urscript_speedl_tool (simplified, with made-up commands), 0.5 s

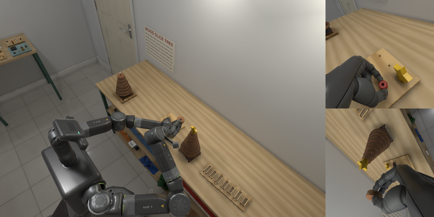R 84 870 654, 58 0 82, 0 100 0, 8, tips 15 33 124, 24 56 125, 6 57 125, -11 43 56, -22 41 51. L 69 1219 887, 38 91 14, 34 0 -94, 9, tips 16 -30 124, 16 -63 125, 6 -45 64, -10 -41 58, -22 -41 52. Base. Camera 1253, 0 75 66, 100 0 0

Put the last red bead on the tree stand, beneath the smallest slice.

right: speedl(in_tool([0.000, 0.000, -0.001, 0.00, 0.00, 0.00]), a=5)
right: rq_move(255)
right: set_thumb([0.000, 0.000, 0.000])
right: set_index([0.000, 0.000, 0.000])
right: set_middle([0.000, 0.000, 0.000])
right: set_ring([0.000, 0.000, 0.000])
right: set_little([0.000, 0.000, 0.000])
left: speedl(in_tool([0.071, -0.002, -0.164, -0.01, 0.00, 0.02]), a=5)
left: rq_move(255)
left: set_thumb([-0.001, 0.005, 0.002])
left: set_index([0.000, 0.000, 0.000])
left: set_middle([0.000, 0.002, 0.006])
left: set_ring([0.000, 0.000, 0.004])
left: set_little([0.001, 0.002, 0.004])
set_base([0.000, 0.000, 0.000])
